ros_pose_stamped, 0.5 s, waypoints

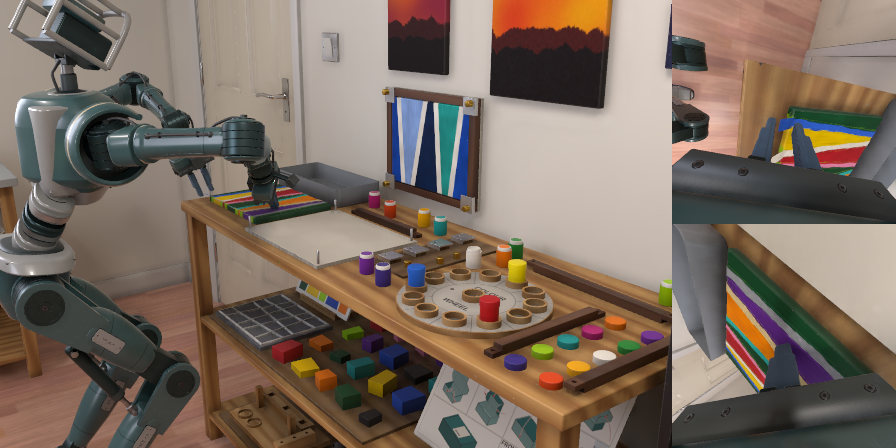R 486 -128 32, 45 45 -77, -54 -55 -64, 0. L 387 103 43, 33 0 -94, 94 -1 33, 24. Base. Camera -380 -1786 541, 52 81 -29, 84 -55 -3
right_pose: {position: {x: 0.4859, y: -0.1281, z: 0.0316}, orientation: {x: -0.871, y: 0.356, z: -0.130, w: 0.313}}
right_gripper: {position: 0.0000}
left_pose: {position: {x: 0.3870, y: 0.1025, z: 0.0426}, orientation: {x: 0.702, y: 0.692, z: 0.121, w: 0.118}}
left_gripper: {position: 0.0237}
base: {forward: 0.0000, left: 0.0000, turn_left: 0.000}

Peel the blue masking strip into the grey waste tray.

right_pose: {position: {x: 0.4865, y: -0.1274, z: 0.0285}, orientation: {x: -0.871, y: 0.355, z: -0.130, w: 0.314}}
right_gripper: {position: 0.0003}
left_pose: {position: {x: 0.3870, y: 0.1025, z: 0.0386}, orientation: {x: 0.699, y: 0.695, z: 0.122, w: 0.119}}
left_gripper: {position: 0.0000}
base: {forward: 0.0001, left: 0.0003, turn_left: 0.000}
